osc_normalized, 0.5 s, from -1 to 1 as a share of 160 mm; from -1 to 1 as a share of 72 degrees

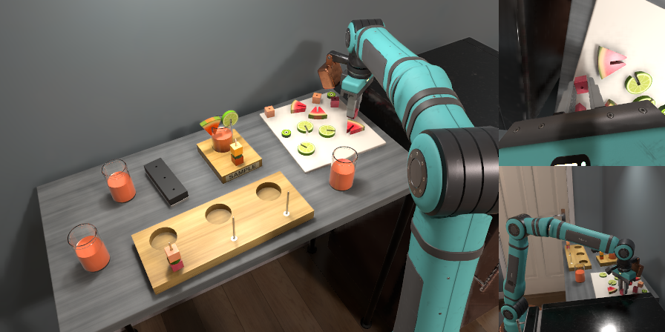R 739 -196 913, 0 0 -100, -61 79 0, 22. Base. Camera -83 330 1625, 69 -18 -70, -29 -96 -5

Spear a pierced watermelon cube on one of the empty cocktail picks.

[-0.028, 0.035, 0.169, 0.000, 0.000, 0.000, 0.65, 0.000, 0.000, 0.000]
